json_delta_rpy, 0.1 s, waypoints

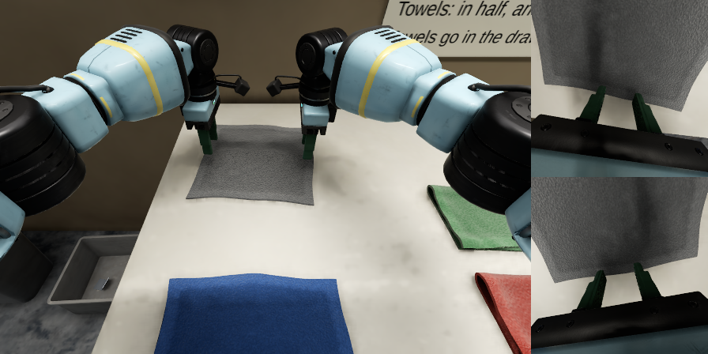R 681 -98 847, -1 1 -100, 100 -6 -1, 45. L 696 131 849, 0 1 -100, -100 8 0, 44. Base. Head 0 46. Camera 223 0 1218, 70 0 -72, 0 -100 0

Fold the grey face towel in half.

{"right": {"position": {"x": 0.6, "y": -1.2, "z": -11.8}, "rotation": {"roll": 0.0, "pitch": 0.0, "yaw": 0.7}}, "left": {"position": {"x": 0.6, "y": 0.7, "z": -12.2}}, "base": {"forward": 0.1, "left": 0.0, "turn_left": 0.0}, "head": {"pan": 0.0, "tilt": -0.2}}
